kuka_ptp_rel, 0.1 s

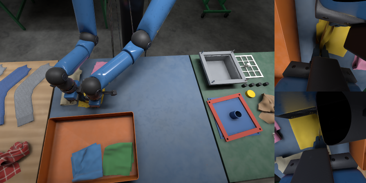R joints 10 12 101 8 -111 -96, 508 -263 31, 7 12 -99, 100 -2 7, 3. L joints -39 39 57 5 -93 -51, 531 -173 28, 0 -12 -99, -100 0 0, 11. Torso joints 642. Base. Camera 738 10 704, -39 5 -92, 0 100 6

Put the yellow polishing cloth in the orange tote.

R: PTP_REL {A1 -0.14, A2 0.16, A3 -0.55, A4 -0.03, A5 0.39, A6 0.08}
R: GRIP(15.4)
L: PTP_REL {A1 -0.05, A2 0.09, A3 -0.32, A4 0.00, A5 0.23, A6 0.03}
L: GRIP(5.3)
